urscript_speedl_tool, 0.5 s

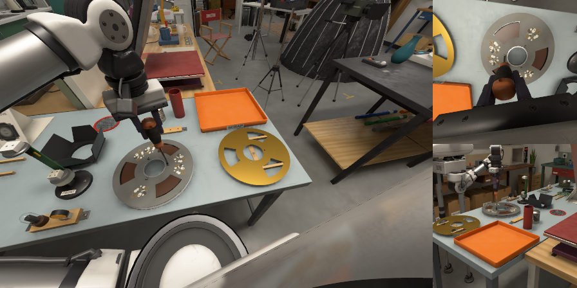R -170 269 276, -1 100 1, -86 0 -52, 31. Base. Camera 453, 0 76 65, 100 0 0

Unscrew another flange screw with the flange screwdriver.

speedl(in_tool([0.001, 0.003, 0.000, -0.01, -0.01, -2.06]), a=5)
rq_move(205)
set_base([0.000, 0.000, 0.000])
